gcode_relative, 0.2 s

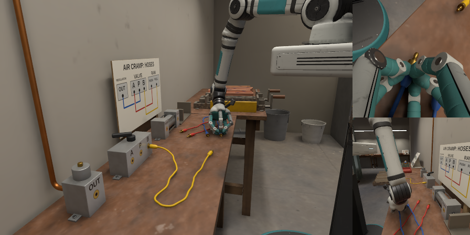R 435 -37 21, -37 63 -69, 93 30 -23, 9, tips 0 -13 139, 7 -3 137, 5 8 138, -4 14 141, -12 -10 140. Base. Camera -12 891 380, 58 -77 -27, -80 -60 -4

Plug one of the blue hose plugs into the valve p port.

G91 G1 X0.2 Y0.3 Z-0.3 A0.0 B0.0 C0.0 S9.9
M100 (thumb) 0.0 2.1 -1.8
M100 (index) -2.1 0.4 -1.3
M100 (middle) -2.4 -2.5 -1.7
M100 (ring) 2.1 -3.0 -4.3
M100 (little) 3.6 2.1 -3.9
